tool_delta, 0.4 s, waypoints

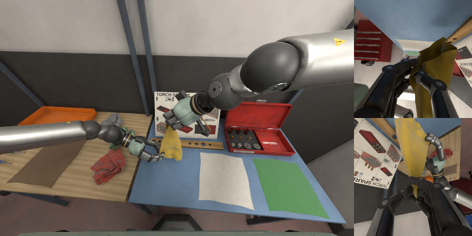R -22 313 308, -54 74 39, -59 0 -81, 0, tips 0 -8 145, 23 -1 145, 0 9 150, -23 -4 145. L -78 513 267, 87 46 -18, 21 0 98, 0, tips 0 6 146, 23 2 144, 0 -8 149, -23 2 144. Base. Head 0 45. Camera 673, 0 71 70, 100 0 0

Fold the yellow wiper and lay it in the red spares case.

R500500500t500510495i500500500m500487495r500500500 L500500500t500488494i500501500m500513495r500501500 B500500500
